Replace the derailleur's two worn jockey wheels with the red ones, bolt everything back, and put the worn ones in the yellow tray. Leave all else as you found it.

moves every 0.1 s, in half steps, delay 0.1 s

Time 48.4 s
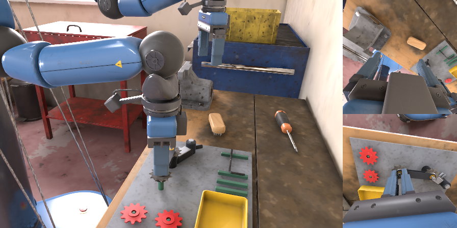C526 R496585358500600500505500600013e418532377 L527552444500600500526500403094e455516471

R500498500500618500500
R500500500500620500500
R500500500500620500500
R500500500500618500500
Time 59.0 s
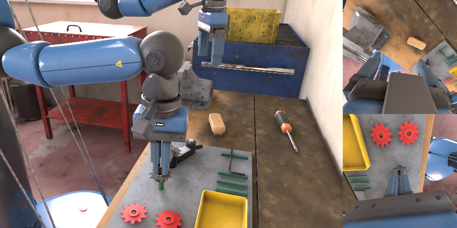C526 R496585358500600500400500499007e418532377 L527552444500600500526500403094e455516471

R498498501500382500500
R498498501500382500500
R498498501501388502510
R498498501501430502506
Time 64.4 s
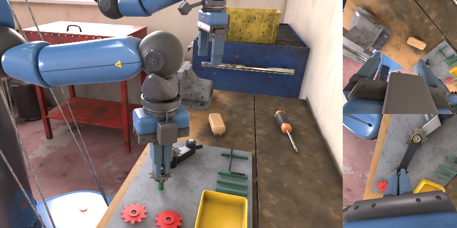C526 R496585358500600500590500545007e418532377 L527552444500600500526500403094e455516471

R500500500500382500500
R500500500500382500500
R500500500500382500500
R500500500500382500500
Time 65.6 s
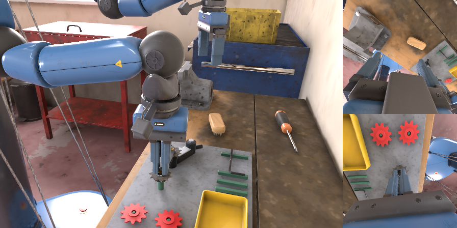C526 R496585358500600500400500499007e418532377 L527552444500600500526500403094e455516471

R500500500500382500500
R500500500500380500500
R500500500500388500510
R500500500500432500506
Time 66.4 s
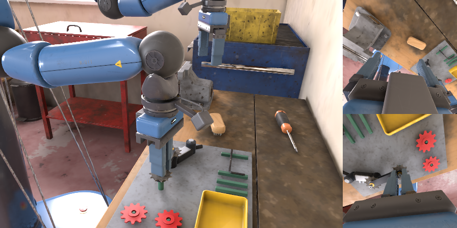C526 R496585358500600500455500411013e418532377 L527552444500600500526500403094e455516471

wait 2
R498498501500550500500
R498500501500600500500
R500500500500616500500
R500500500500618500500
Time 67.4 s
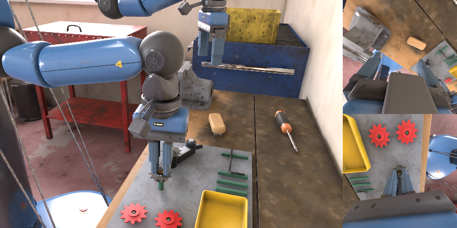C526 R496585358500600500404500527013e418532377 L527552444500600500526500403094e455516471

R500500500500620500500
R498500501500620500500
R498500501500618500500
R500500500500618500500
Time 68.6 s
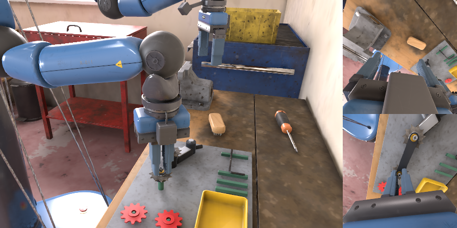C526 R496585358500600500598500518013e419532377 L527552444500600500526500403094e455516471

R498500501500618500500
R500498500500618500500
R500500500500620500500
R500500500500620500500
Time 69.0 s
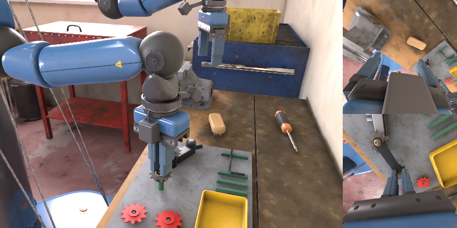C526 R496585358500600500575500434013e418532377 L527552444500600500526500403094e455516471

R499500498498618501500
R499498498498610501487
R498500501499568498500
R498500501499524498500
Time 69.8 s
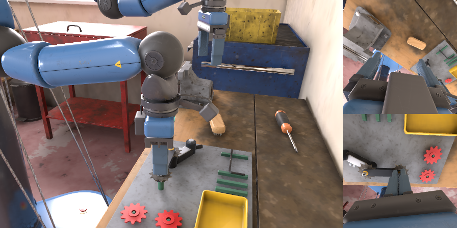C526 R496586358500600500498500400007e418532377 L526552444500600500526500403094e455516471

R500498500500450500500
R500498500500406500500
R500498500500386500500
R501498502500382500500
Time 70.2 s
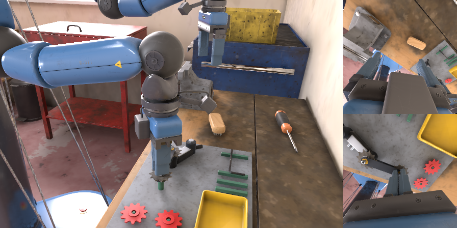C526 R496586358500600500544500410007e418532377 L527552444500600500526500403094e455516471

R501498502500380500500
R501498502502380499500
R501498502502382499500
R500498500500382500500
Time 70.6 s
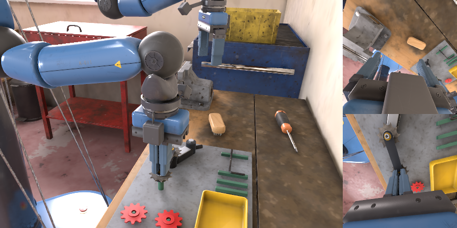C526 R496586358500600500598500479007e418532377 L527552444500600500526500403094e455516471

R500498500500382500500
R498498501500382500500
R499498503500380500500
R498498501501380502500
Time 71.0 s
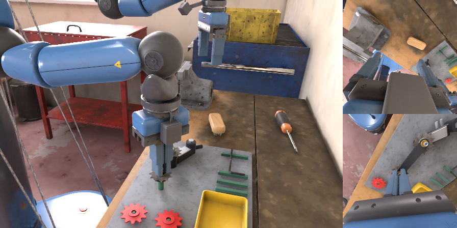C526 R496586358501600500578500563007e418532377 L527552444500600500526500403094e455516471

R498498501501382502500
R498498501500382500500
R498498501500382500500
R498498501500380500500
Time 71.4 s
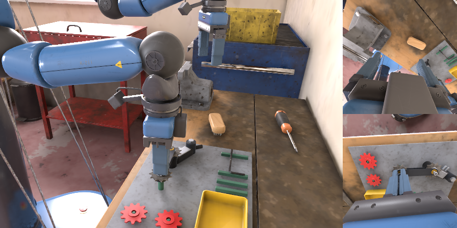C526 R496586358500600500499500600007e418532377 L527552444500600500526500403094e455516471

R498498501500380500500
R498498501500382500500
R500498500500382500500
R500498500500382500500
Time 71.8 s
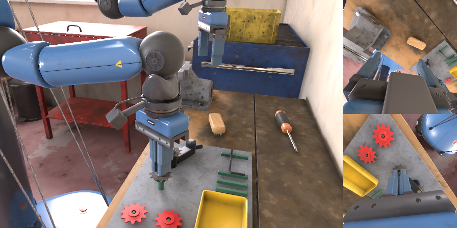C526 R496585358500600500421500562007e418532377 L527552444500600500526500403094e455516471

R499498498500382500500
R499498498500382500500
R500498500500382500500
R500498500500382500500
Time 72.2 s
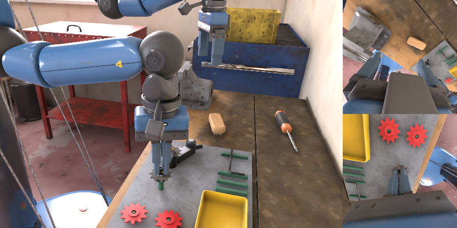C526 R496585358500600500403500477007e418532377 L527552444500600500526500403094e455516471

R500498500500380500500
R500498500500388500510
R500498500500432500506
R500498500500476500500
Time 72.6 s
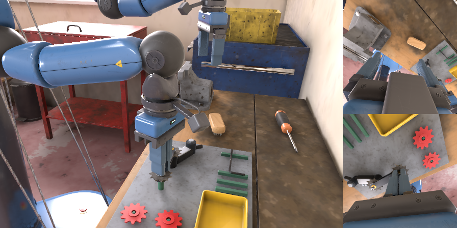C526 R496585358500600500451499413007e418532377 L527552444500600500526500403094e455516471

hold
hold
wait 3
R500500500500550500500
R500500500500600500500
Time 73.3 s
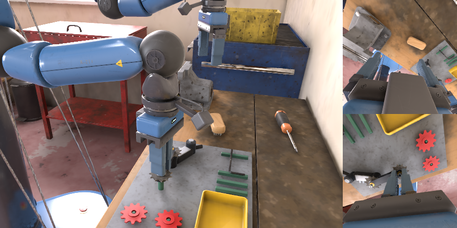C526 R496585358500600500455499411013e418532377 L527552444500600500526500403094e455516471

R500500500500616500500
R500500500500618500500
R500500500499618498500
R500500500499618498500
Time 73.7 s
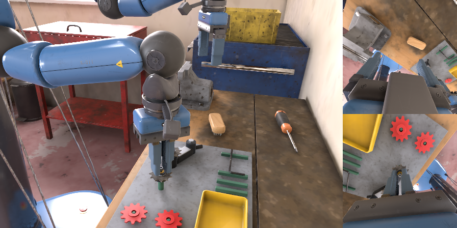C526 R496585358499600500404500472013e419532377 L527552444500600500526500403094e455516471

R498500501500618500500
R498498501500620500500
R500498500500620500500
R500500500500618500500
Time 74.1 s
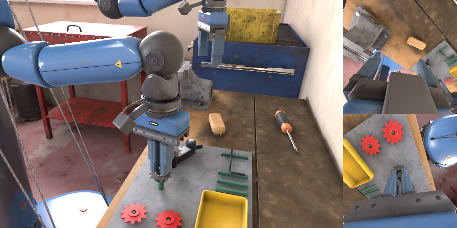C526 R496585358500600500418500557013e418532377 L527552444500600500526500403094e455516471

R500500500500618500500
R500500500500618500500
R500500500500618500500
R500500500500620500500
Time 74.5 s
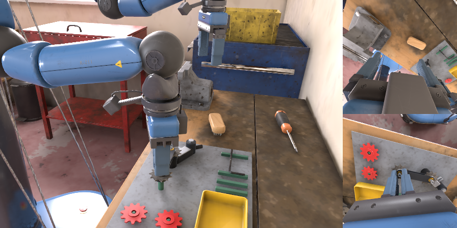C526 R496585358500600500493500600013e418532377 L527552444500600500526500403094e455516471

R498498501500620500500
R498498501500618500500
R500500500500618500500
R500500500500618500500
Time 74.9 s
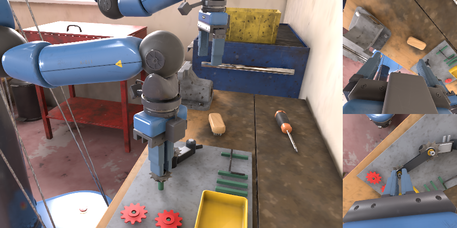C526 R496585358500600500574500567013e418532377 L527552444500600500526500403094e455516471

R500500500500618500500
R500500500499618498500
R499500498499620498500
R497500499500620500500
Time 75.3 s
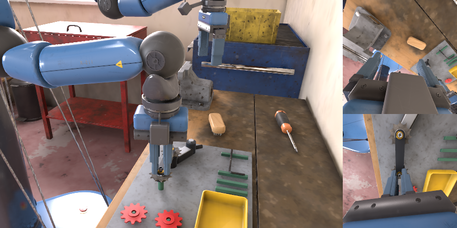C526 R496586358500600500599500484013e418532377 L527552444500600500526500403094e455516471

R500498500500618500500
R500498500500618500500
R500500500500618500500
R500500500500610500487
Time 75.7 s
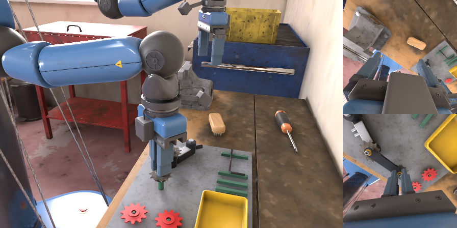C526 R496585358500600500549500413013e418532377 L527552444500600500526500403094e455516471

R500500500500568500500
R500500500500524500500
hold
hold
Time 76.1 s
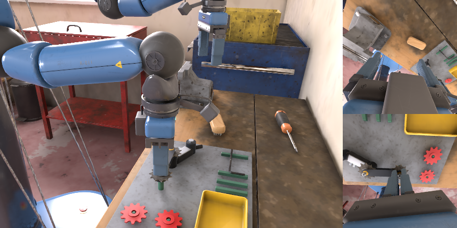C526 R496586358500600500498500400008e418532377 L527552444500600500526500403094e455516471

hold
R500498500499492498500
R500498500499454498500
R500498500500414500500
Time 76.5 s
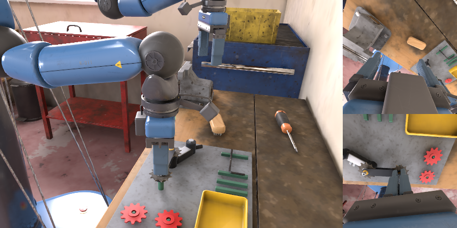C526 R496586358500600500505500400007e418532377 L527552444500600500526500403094e455516471

R500498500500396500500
R500498500500394500500
R500498500500392500500
R500496500500392500500
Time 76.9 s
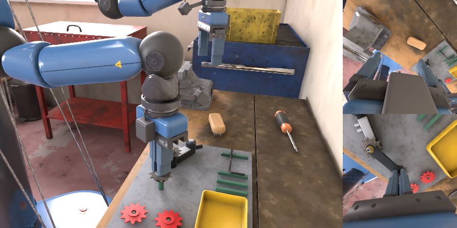C526 R496586358500600500573500432007e418532377 L527552444500600500526500403094e455516471

R500496500500392500500
R500496500500392500500
R500496500500392500500
R500496500500392500500
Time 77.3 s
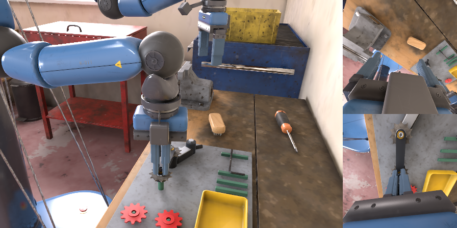C526 R496586358500600500600500507007e418532377 L527552444500600500526500403094e455516471

R500496500500392500500
R500496500500392500500
R500494500500392500500
R500494500500392500500
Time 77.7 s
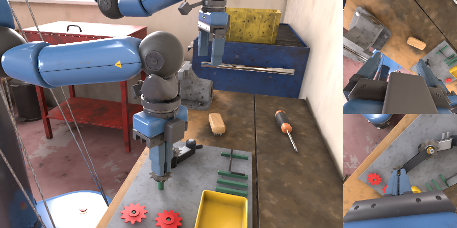C526 R496586358500600500563500578007e418532377 L527552444500600500526500403094e455516471

R500496500500392500500
R498500501500400500500
R498500501500438500500
R498500501500478500500
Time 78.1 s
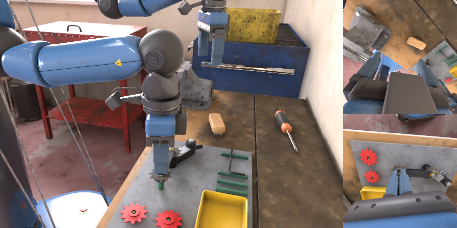C526 R496585358500600500493500600007e418532377 L527552444500600500526500403094e455516471

hold
hold
R500500500
R500502500500500500510
R500502500500500500506
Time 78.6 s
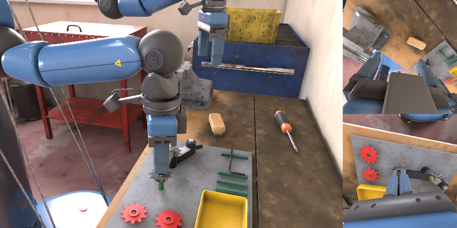C526 R496585358500600500489500599007e418532377 L527552444500600500526500403094e455516471

hold
hold
hold
R500490500
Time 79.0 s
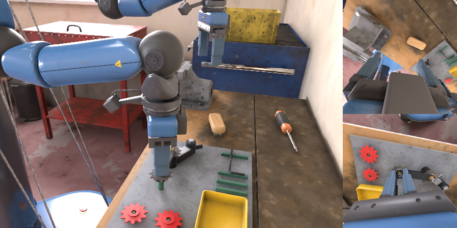C526 R496585358500600500489500599014e418532377 L527552444500600500526500403094e455516471

R499482503500508500500
R502484508500544500500
R502490515501582502500
R504496519500604500500
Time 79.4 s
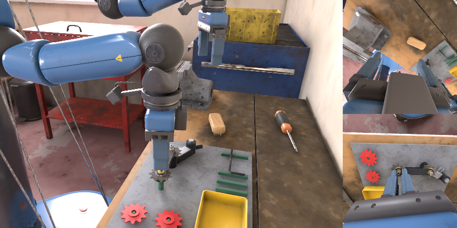C526 R496583360500600500512500599013e418532378 L527552444500600500526500403094e455516471

R505500520500614500517
R505502520500616500500
R505500520500616500500
R505500523500616500500
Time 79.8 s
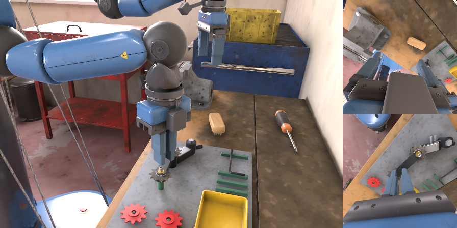C526 R497582364500600500582500557013e419532378 L527552444500600500526500403094e455516471

R505500520500610500500
R505502516500590500500
R503500512500566500500
R500500507500536500500
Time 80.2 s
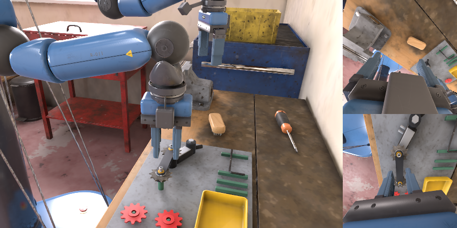C526 R498583368500600500599500486030e419532379 L527552444500600500526500403094e455516471

hold
hold
hold
R500504500
R500512500
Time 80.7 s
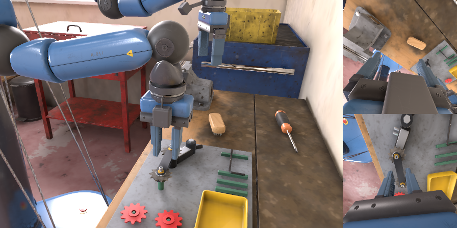C526 R498583369500600500597500476030e419532379 L527552444500600500526500403094e455516471

R500516500
R500514500
R500512500
R499508498
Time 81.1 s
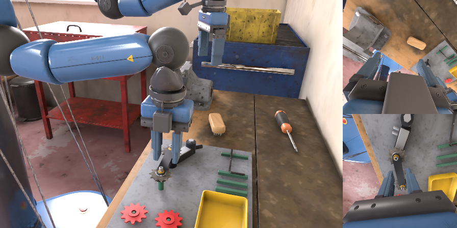C526 R498586369500600500597500477030e419532379 L527552444500600500526500403094e455516471

hold
hold
R498500501500500500470
hold
hold
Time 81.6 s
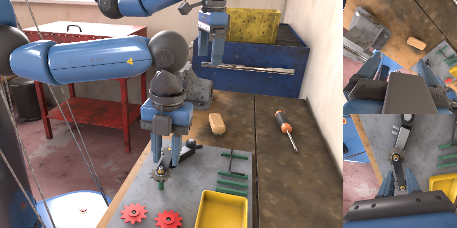C526 R498587368500600500597500477030e419532379 L527552444500600500526500403094e455516471

hold
R500498500
hold
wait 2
R500496500
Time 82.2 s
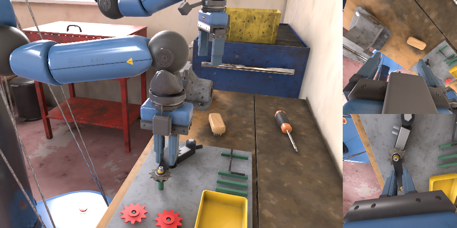C526 R498587368500600500597500477018e419532379 L527552444500600500526500403094e455516471

R500492500
R501490502
R499490503
R499494503
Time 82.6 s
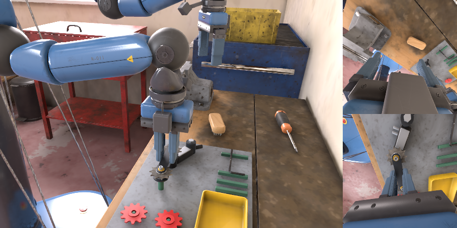C526 R498585369500600500597500477018e419532379 L527552444500600500526500403094e455516471

R499498503
hold
hold
R500498500
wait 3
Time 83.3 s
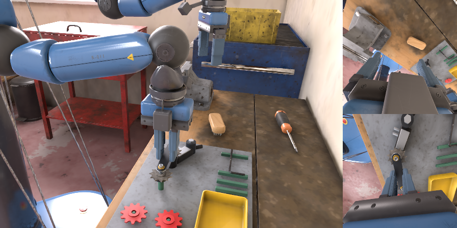C526 R498585369500600500597500477018e419532379 L527552444500600500526500403094e455516471

R510496497
R522492494
R549492489
R572500487
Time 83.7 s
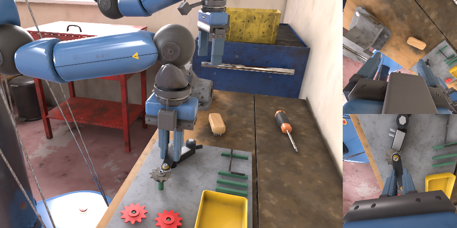C526 R502584368500600500597500477018e422531379 L526552444500600500526500403094e455516471

R565524489
R544548492
R520556495
R504548500
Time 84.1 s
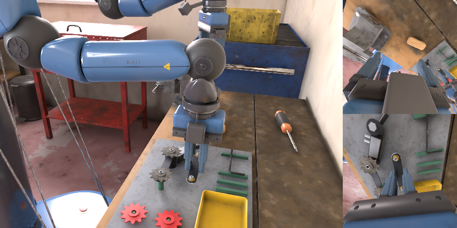C526 R514591366499600500597501477018e435527377 L527552444500600500526500403094e455516471

R498532501
R498514501501500497512
R500504500
hold
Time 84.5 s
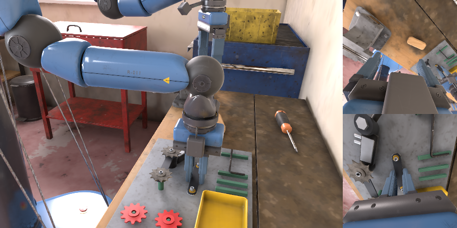C526 R514597366500600500597500477018e436526377 L526552444500600500526500403094e455516471

hold
hold
hold
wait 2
R499480498
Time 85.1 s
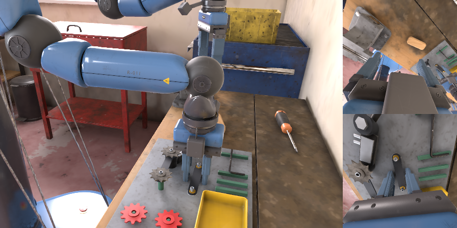C526 R514597366500600500597500477030e436526377 L527552444500600500526500403094e455516471

R498458501
R489438509
R477434521
R458456539
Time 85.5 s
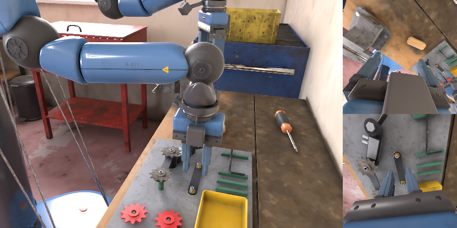C526 R514589367501600500597499477030e434527377 L527552444500600500526500403094e455516471

R443484556
R447498551
R462502537
R479502520
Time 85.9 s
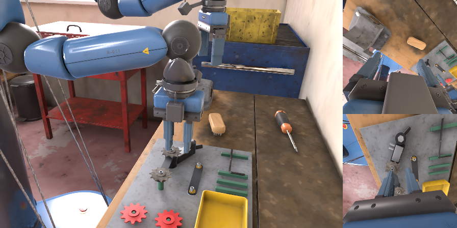C526 R503583376501600500597499477030e423531380 L527552444500600500526500403094e455516471

hold
hold
hold
hold
